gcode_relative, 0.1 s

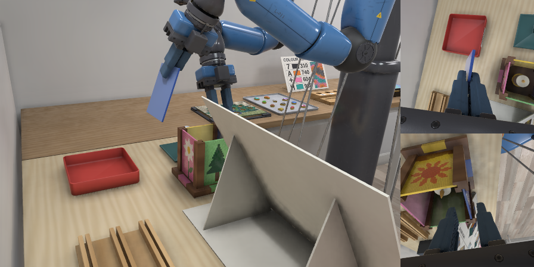R 359 37 175, -7 43 -90, -99 -17 0, 30. L 514 105 302, 41 -33 -85, -91 -20 -36, 7. Base. Camera 668 826 442, -28 -89 -36, -96 29 3

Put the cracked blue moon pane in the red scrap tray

T1 G91 G1 X-0.9 Y4.9 Z-11.1 A0.0 B0.0 C0.0 S21.8
T2 G91 G1 X0.0 Y0.0 Z0.0 A0.0 B0.0 C0.0 S0.5
